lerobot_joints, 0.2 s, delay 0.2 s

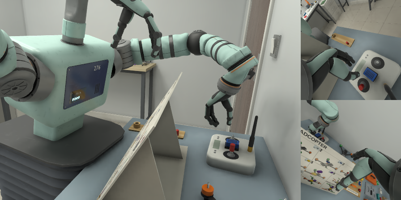R joints 148 74 -78 127 -105 112 -131, 358 -113 357, -9 0 -100, 100 0 -9, 81, tips 13 -10 103, 18 89 104, 3 90 105. L joints 107 51 -86 88 153 -122 -89, 528 153 119, 35 3 -94, 92 -20 34, 27, tips 13 -19 104, 20 -59 105, 6 -59 105. Torso joints 165. Base. Camera 592 -529 402, -40 86 -32, 90 43 4
{"right_j1.pos": 147.7, "right_j2.pos": 74.2, "right_j3.pos": -77.8, "right_j4.pos": 126.8, "right_j5.pos": -105.0, "right_j6.pos": 111.9, "right_j7.pos": -131.1, "right_grip.pos": 100, "right_thumb_x.pos": 12.6, "right_thumb_y.pos": -10.4, "right_thumb_z.pos": 103.3, "right_index_x.pos": 17.8, "right_index_y.pos": 89.0, "right_index_z.pos": 104.3, "right_middle_x.pos": 3.4, "right_middle_y.pos": 89.6, "right_middle_z.pos": 105.3, "left_j1.pos": 107.2, "left_j2.pos": 50.6, "left_j3.pos": -85.5, "left_j4.pos": 87.8, "left_j5.pos": 153.3, "left_j6.pos": -121.6, "left_j7.pos": -89.0, "left_grip.pos": 34, "left_thumb_x.pos": 13.4, "left_thumb_y.pos": -18.8, "left_thumb_z.pos": 104.3, "left_index_x.pos": 20.4, "left_index_y.pos": -58.7, "left_index_z.pos": 105.4, "left_middle_x.pos": 5.7, "left_middle_y.pos": -58.5, "left_middle_z.pos": 104.7, "t1.pos": 164.8, "forward.pos": 0.0, "left.pos": 0.0, "turn_left.pos": 0.0}

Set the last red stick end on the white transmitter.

{"right_j1.pos": 147.7, "right_j2.pos": 74.2, "right_j3.pos": -77.8, "right_j4.pos": 126.8, "right_j5.pos": -105.0, "right_j6.pos": 111.9, "right_j7.pos": -131.1, "right_grip.pos": 100, "right_thumb_x.pos": 12.6, "right_thumb_y.pos": -10.3, "right_thumb_z.pos": 103.3, "right_index_x.pos": 17.8, "right_index_y.pos": 89.0, "right_index_z.pos": 104.3, "right_middle_x.pos": 3.4, "right_middle_y.pos": 89.6, "right_middle_z.pos": 105.3, "left_j1.pos": 106.2, "left_j2.pos": 64.6, "left_j3.pos": -87.3, "left_j4.pos": 95.6, "left_j5.pos": 154.8, "left_j6.pos": -102.4, "left_j7.pos": -61.8, "left_grip.pos": 34, "left_thumb_x.pos": 12.8, "left_thumb_y.pos": -19.7, "left_thumb_z.pos": 104.3, "left_index_x.pos": 19.6, "left_index_y.pos": -59.4, "left_index_z.pos": 104.9, "left_middle_x.pos": 5.7, "left_middle_y.pos": -58.6, "left_middle_z.pos": 104.7, "t1.pos": 164.8, "forward.pos": 0.0, "left.pos": 0.0, "turn_left.pos": 0.0}
